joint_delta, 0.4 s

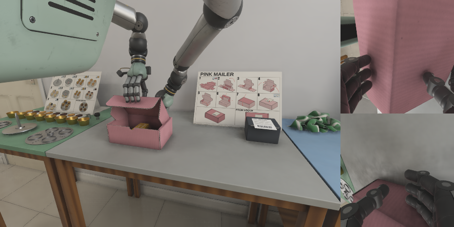R joints 85 14 -124 57 -26 34 -111, 664 -7 849, 1 57 -82, -13 -82 -56, 24, tips 0 -22 145, 23 20 147, 0 20 147, -23 20 147. L joints 103 0 -122 67 -69 45 -29, 526 5 964, -36 -7 -93, 93 -10 -35, 80, tips 0 50 145, 23 -48 146, 0 -48 147, -23 -48 147. Torso joints 776. Base. Camera -110 -255 1121, 93 19 -31, 20 -98 -2

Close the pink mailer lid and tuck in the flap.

R499510503519503486501501i500500500m500500500r500500500 L500500500500501499500499i500501501m500500500r500500500 B500500500
